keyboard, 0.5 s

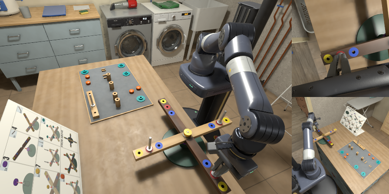R 241 523 226, -14 99 -3, -40 -3 92, 8. Base. Camera 636, 1 67 74, 100 -2 0

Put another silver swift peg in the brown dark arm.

> a1 z19
